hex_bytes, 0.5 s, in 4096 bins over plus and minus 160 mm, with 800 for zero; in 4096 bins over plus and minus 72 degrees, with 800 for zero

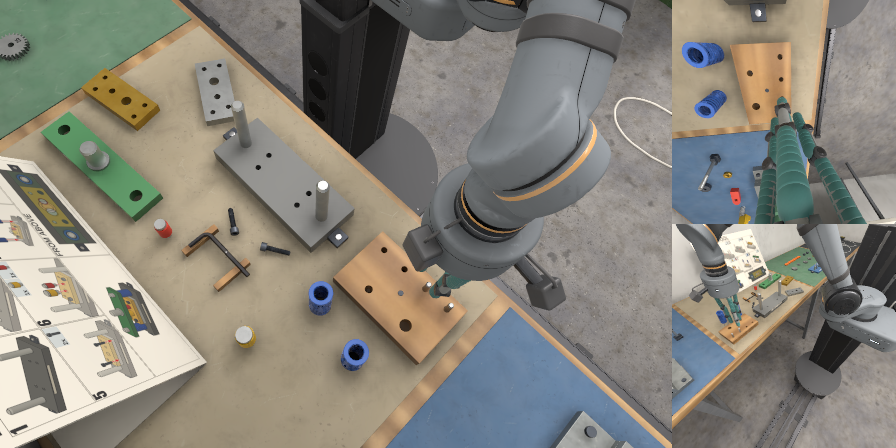R 156 586 182, 1 100 1, 10 -1 100, 28. Base. Camera 1564, 4 92 39, 100 -5 0

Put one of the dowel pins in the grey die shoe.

7FF7FE8FA800800800C85800800800
